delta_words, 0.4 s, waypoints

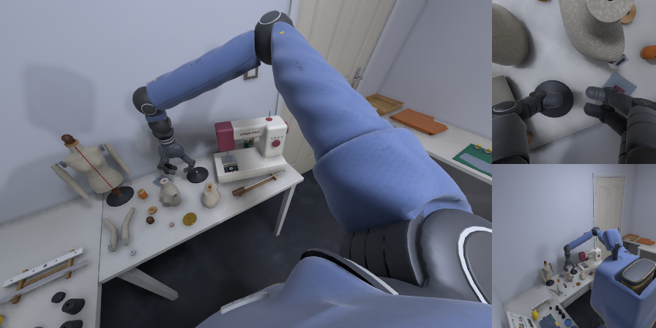R -320 583 546, 1 100 0, -100 1 1, 34, tips 0 -29 159, 15 27 160, -15 28 160. Base. Camera 1430, 0 70 72, 100 0 0

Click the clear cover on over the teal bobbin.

R left 123 down 36 away 2 cw 9 open 1t500500500i500500500m500500500 B500500500
